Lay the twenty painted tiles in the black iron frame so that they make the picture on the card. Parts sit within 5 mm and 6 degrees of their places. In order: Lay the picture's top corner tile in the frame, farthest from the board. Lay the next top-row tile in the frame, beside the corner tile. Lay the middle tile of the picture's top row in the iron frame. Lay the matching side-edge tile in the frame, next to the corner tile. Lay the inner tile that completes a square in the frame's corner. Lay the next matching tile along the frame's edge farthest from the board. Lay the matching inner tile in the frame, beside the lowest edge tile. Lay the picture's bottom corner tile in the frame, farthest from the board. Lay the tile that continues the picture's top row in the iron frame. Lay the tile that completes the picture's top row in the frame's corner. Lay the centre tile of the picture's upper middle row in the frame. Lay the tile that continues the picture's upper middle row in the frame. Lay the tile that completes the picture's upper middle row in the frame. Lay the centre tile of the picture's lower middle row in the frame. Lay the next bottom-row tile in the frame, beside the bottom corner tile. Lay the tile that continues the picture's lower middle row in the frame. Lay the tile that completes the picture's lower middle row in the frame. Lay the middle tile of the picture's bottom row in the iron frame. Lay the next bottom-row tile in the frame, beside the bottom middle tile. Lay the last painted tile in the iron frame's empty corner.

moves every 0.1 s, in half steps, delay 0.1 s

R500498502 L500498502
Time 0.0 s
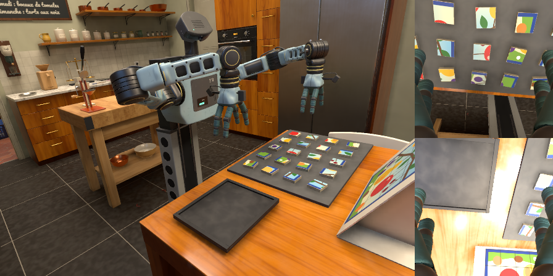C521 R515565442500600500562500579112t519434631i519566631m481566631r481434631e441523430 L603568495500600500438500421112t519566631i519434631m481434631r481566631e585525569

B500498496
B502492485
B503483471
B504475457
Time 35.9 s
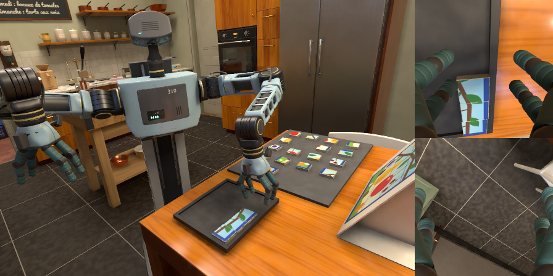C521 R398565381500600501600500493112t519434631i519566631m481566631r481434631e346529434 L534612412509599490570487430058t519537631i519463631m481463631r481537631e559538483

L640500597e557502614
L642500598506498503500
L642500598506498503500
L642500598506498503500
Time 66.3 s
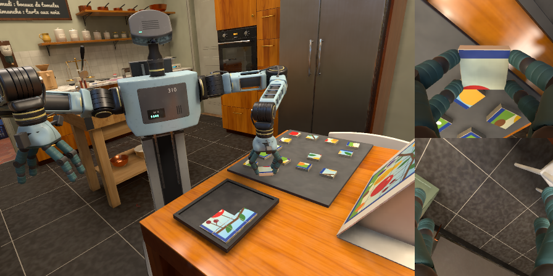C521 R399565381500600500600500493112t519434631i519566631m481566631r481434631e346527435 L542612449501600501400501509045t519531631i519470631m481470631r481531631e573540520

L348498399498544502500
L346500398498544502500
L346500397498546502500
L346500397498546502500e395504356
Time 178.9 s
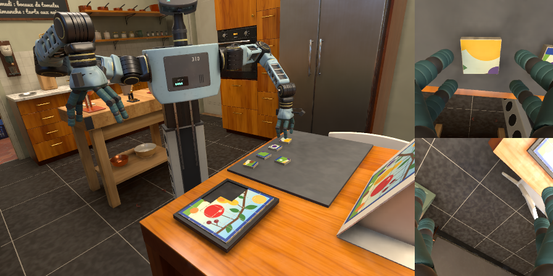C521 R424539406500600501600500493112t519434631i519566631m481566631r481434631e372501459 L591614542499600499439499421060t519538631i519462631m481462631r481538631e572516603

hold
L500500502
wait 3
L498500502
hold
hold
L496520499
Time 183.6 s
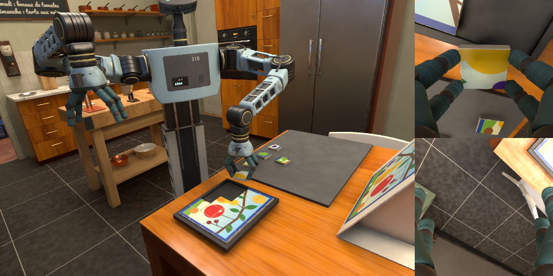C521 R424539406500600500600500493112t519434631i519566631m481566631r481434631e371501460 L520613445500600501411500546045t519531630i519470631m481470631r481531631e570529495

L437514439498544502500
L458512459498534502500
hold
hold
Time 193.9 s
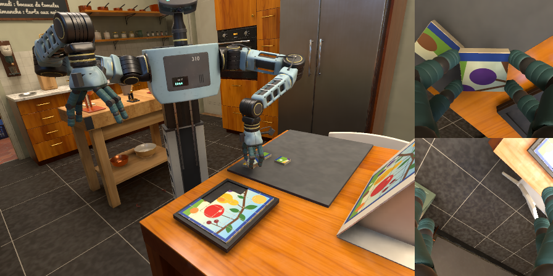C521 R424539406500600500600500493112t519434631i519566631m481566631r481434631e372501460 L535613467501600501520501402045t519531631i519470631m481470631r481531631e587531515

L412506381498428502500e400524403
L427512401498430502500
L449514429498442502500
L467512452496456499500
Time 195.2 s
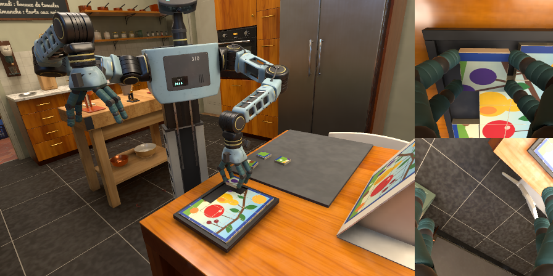C521 R424539406500600501600500493112t519434631i519566631m481566631r481434631e371501460 L516615440500600500572500430045t519531631i519470631m481470631r481531631e566537494

L496526497
L498526500
L498522500
L500518500
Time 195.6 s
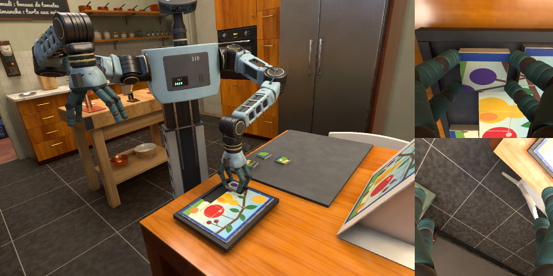C521 R424539406500600501600500493112t519434631i519566631m481566631r481434631e371501460 L515619440500600500572501430045t519531631i519470631m481470631r481531631e564539494

L500516500
L498516500t500495499i500509498m500509498r500490498
L498508500498500498500t500498500i500503500m500503500r500497500
L498500502495500495500t500501500i500499500m500499500r500501500
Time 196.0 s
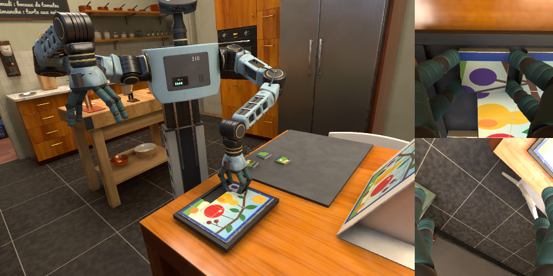C521 R424539406500600501600500493112t519434631i519566631m481566631r481434631e372501460 L515622440500600500572500430045t519531631i519470631m481469631r481531631e563541494

L495492503486500488500t500503500i500497500m500497500r500503500
L495488503479502480500t500504500i500496500m500496500r500504500
L505488493481502481500
L515490480m500498500r500503500
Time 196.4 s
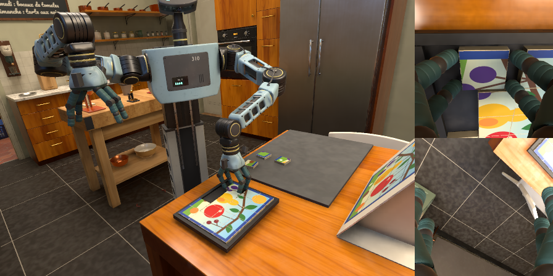C521 R424539406500600501600500493112t519434631i519566631m481566631r481434631e371501460 L515621440507600493571491431052t519534631i519466631m481466631r481533631e563540494

L522494475r500504500
L520496475
hold
L509498493r500501500
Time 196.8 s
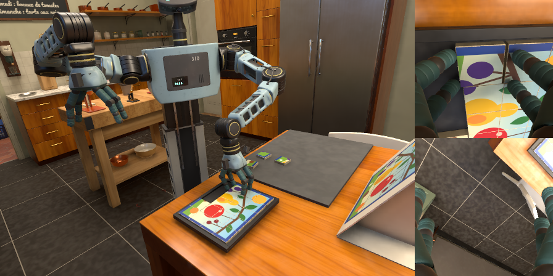C521 R424539406500600501600500493112t519434631i519566631m481566631r481434631e371501460 L518620436510599490571485431054t519535631i519465631m481465631r481535631e563539493

L504498501
Li500501500r500499500
Lm500501500
hold
L502498502t500502500i500499500m500499500r500502500
L499484506
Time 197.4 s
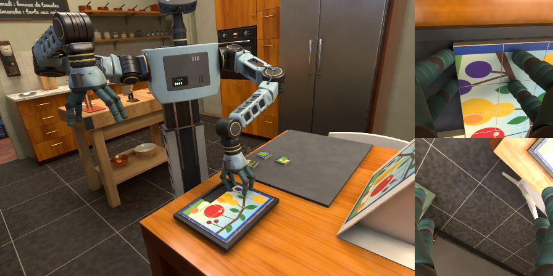C521 R424539406500600501600500493112t519434631i519566631m481566631r481434631e371501460 L518620435510599490570485431056t519535631i519464631m481464631r481535631e563539493

L496470510m500499500
L498458512500502500500m500499500
L499456516502508498500
L503466519504524499500
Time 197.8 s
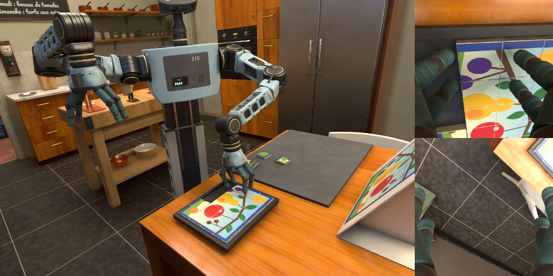C521 R424539406500600501600500493112t519434631i519566631m481566631r481434631e371501460 L518617436510599489570485431058t519537631i519463631m481463631r481537631e564537493

L508480524507544497500
L513490530509568495500
L516496537511588494500
L518498541511600492500
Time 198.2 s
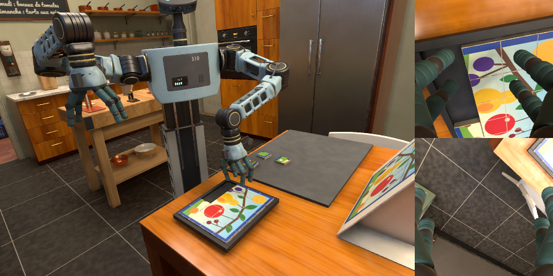C521 R424539406500600501600500493112t519434631i519566631m481566631r481434631e371501460 L519613439510599490555486418058t519537631i519463631m481463631r481537631e567534494

L517498543511606492500
L517498545513608492500e528474515
L517498545513610492500e526474514
L519498546513610494500e524474514
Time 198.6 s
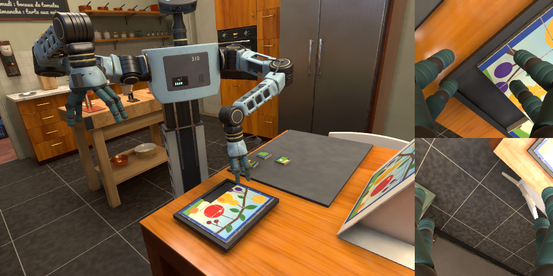C521 R424539406500600501600500493112t519434631i519566631m481566631r481434631e371501460 L521612446509599491502491400058t519537631i519463631m481463631r481537631e572531497

L519498546511610494500
L519500546511610494500
L519500546511610494500
L519500544511610496500
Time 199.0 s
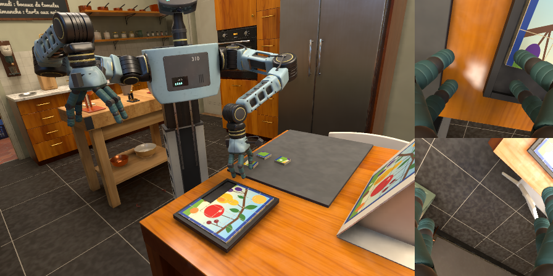C521 R424539406500600501600500493112t519434631i519566631m481566631r481434631e371501460 L524612452508599492445498417058t519537631i519463631m481463631r481537631e576527500

L519498544511610496500
L519498546511610496500
L517500545509610495500
L519500546509610495500e518476517
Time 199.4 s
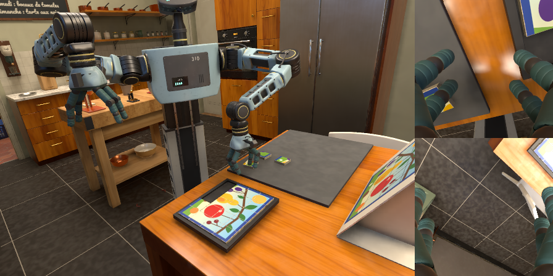C521 R424539406500600501600500493112t519434631i519566631m481566631r481434631e371501460 L527612459506600494407503463058t519537631i519463631m481463631r481537631e580524503

L517500543509610497500e518472517
L517498543509610497500
L517498545509610497500
L519500546509610497500
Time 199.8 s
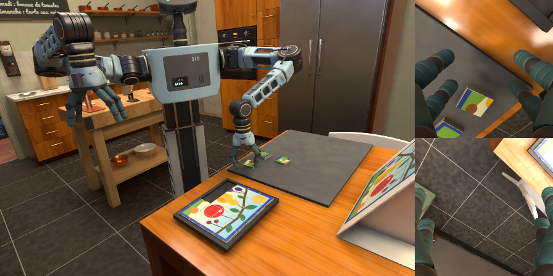C521 R424539406500600501600500493112t519434631i519566631m481566631r481434631e372501460 L529612466504600495403506523058t519537631i519463631m481463631r481537631e583520506

L519500546509610497500
L519500544506610499500
L517502543506610499500e522498530
L517504545506610499500e524510538
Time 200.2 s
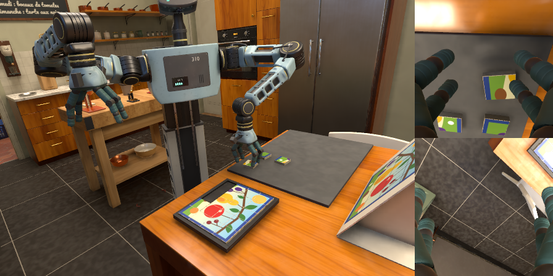C521 R424539406500600501600500493112t519434631i519566631m481566631r481434631e372501460 L532612473503600496433505574058t519537631i519463631m481463631r481537631e586517510

L517506543506610499500e524520540
L517508543506610501500e522518540
L517510543506610501500e520518540
L516510539504612501500
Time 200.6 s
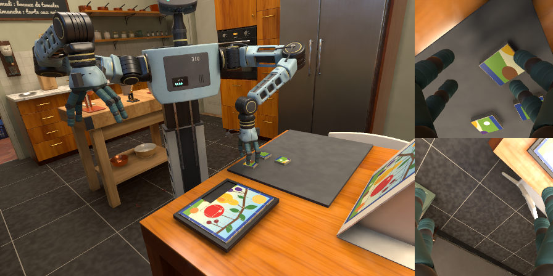C521 R424539406500600501600500493112t519434631i519566631m481566631r481434631e372501460 L535613479502600498487502599058t519537631i519463631m481463631r481537631e590519516

L513510532504608501500
L510506524502590500500
L508504515502566500500
L504502511502540500500
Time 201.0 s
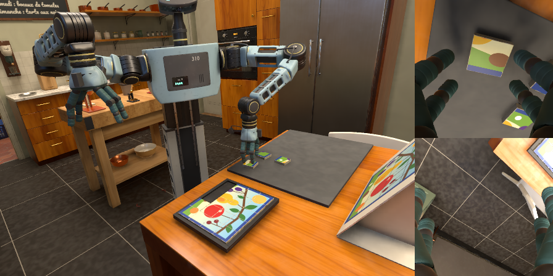C521 R424539406500600501600500493112t519434631i519566631m481566631r481434631e372501460 L537615485500600499544501590058t519537631i519463631m481463631r481537631e592520520

hold
hold
hold
hold
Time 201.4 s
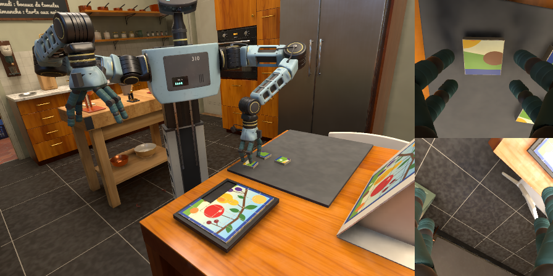C521 R424539406500600501600500493112t519434631i519566631m481566631r481434631e371501460 L537615486500600500559500581058t519537631i519463631m481463631r481537631e592519521

hold
L500520502
L498538502500502500500i500501500m500501500r500499500
L498546502t500496500i500506500m500506500r500494500
L500538502t500495500i500505500m500505500r500495500
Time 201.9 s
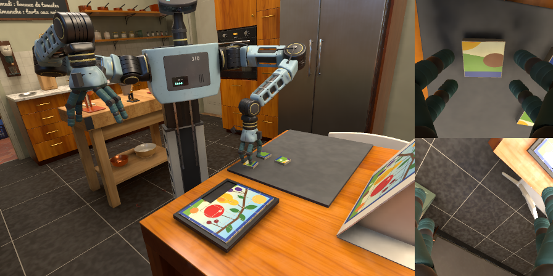C521 R424539406500600500600500493112t519434631i519566631m481566631r481434631e372501460 L537617486500600500559500581058t519537631i519463631m481463631r481537631e591521520

L500526502t500495500i500505500m500505500r500495500
L500514502t500495500i500504500m500505500r500496500
Li500506499m500506499r500494499
Lt500494499i500511498m500510498r500489498
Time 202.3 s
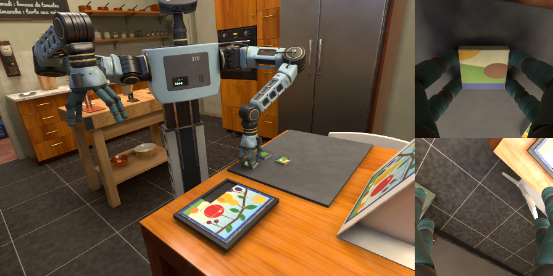C521 R424539406500600501600500493112t519434631i519566631m481566631r481434631e371501460 L537623486500600500560500580048t519532631i519468631m481468631r481532631e590523518

Lt500492498i500515497m500514497r500486497
Li500514497
hold
Lt500493499
L502498502m500512498
L500486502
L500470502
L496452499500498502500
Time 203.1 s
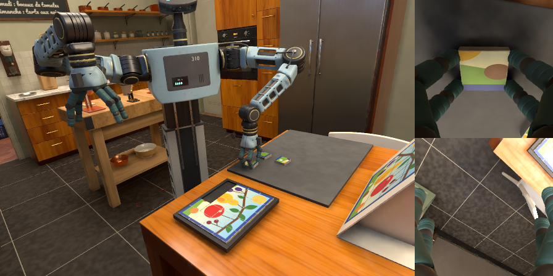C521 R424539406500600501600500493112t519434631i519566631m481566631r481434631e372501460 L537622486500600500560500580045t519531630i519470631m481470631r481531631e590523518

L493444495500492500500
L486452484500476500500
L476468472500456500500
L465480456500432500500
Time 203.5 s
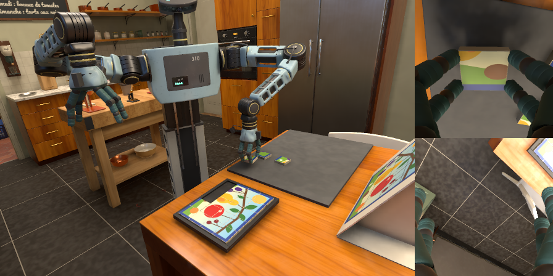C521 R424539406500600500600500493112t519434631i519566631m481566631r481434631e372501460 L536615485500600500556500583045t519531630i519470631m481470631r481531631e591520520

L454488444500412500500
L446492435498400500500e458516435
L442496432498394500500
L442498430498392500500
